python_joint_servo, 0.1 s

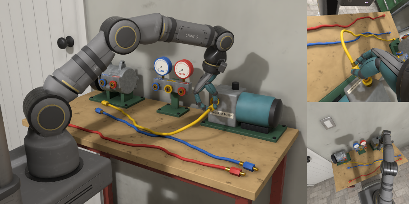R joints 30 43 -1 61 12 84 -141, 494 -244 99, 17 -38 -91, -25 88 -41, 12, tips 13 28 104, 17 53 105, 3 52 104. Torso joints 486. Base. Camera -489 -689 513, 78 53 -35, 55 -83 -2
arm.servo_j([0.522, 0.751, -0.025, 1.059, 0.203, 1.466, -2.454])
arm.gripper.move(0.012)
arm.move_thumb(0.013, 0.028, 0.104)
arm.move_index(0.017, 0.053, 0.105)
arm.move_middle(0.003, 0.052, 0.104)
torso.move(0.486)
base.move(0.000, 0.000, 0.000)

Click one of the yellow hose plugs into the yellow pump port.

arm.servo_j([0.487, 0.741, -0.011, 1.073, 0.156, 1.478, -2.520])
arm.gripper.move(0.000)
arm.move_thumb(0.015, 0.046, 0.097)
arm.move_index(0.017, 0.040, 0.100)
arm.move_middle(0.004, 0.043, 0.101)
